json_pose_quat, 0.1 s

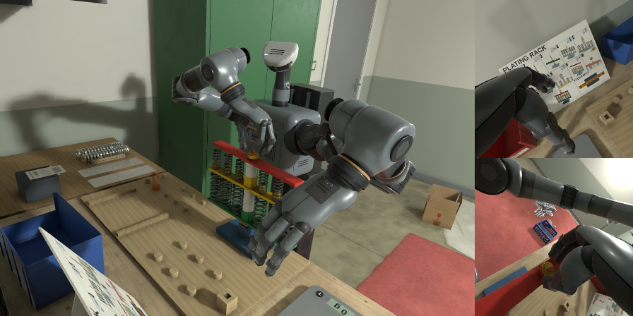R 378 235 1207, 0 0 -100, -53 85 0, 34, tips 17 22 123, 26 72 124, 6 71 125, -13 41 66. L 560 532 1174, 0 -26 -97, -100 1 0, 96, tips 17 13 122, 29 -106 123, 6 -107 125, -18 -107 121. Camera 898 809 1486, -59 -72 -38, -79 61 6
{"right": {"position": [0.378, 0.235, 1.207], "rotation": [0.001, -0.276, 0.961, 0.000], "gripper": 0.034, "thumb": [0.017, 0.022, 0.123], "index": [0.026, 0.072, 0.124], "middle": [0.006, 0.071, 0.125], "ring": [-0.013, 0.041, 0.066]}, "left": {"position": [0.560, 0.532, 1.174], "rotation": [0.092, 0.697, -0.705, 0.091], "gripper": 0.096, "thumb": [0.017, 0.013, 0.122], "index": [0.029, -0.106, 0.123], "middle": [0.006, -0.107, 0.125], "ring": [-0.018, -0.107, 0.121]}}

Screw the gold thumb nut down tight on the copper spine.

{"right": {"position": [0.377, 0.236, 1.200], "rotation": [0.000, -0.277, 0.961, -0.002], "gripper": 0.029, "thumb": [0.017, 0.021, 0.123], "index": [0.026, 0.073, 0.124], "middle": [0.006, 0.070, 0.125], "ring": [-0.013, 0.040, 0.066]}, "left": {"position": [0.560, 0.533, 1.173], "rotation": [0.092, 0.698, -0.705, 0.092]}}
